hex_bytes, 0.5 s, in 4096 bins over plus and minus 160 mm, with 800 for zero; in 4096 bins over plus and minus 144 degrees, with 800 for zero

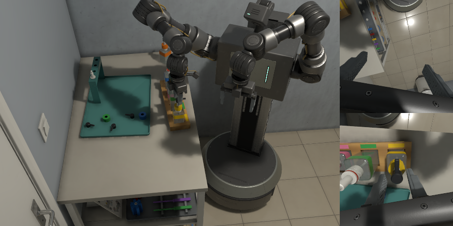R -2 1126 1218, 0 100 0, 36 0 -93, 40. L 236 998 1037, 0 100 0, 91 0 -42, 110. Base. Camera 1289, -3 71 71, 100 4 0

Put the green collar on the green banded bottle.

7FD802572800800800A3E800800800800800800000800800800
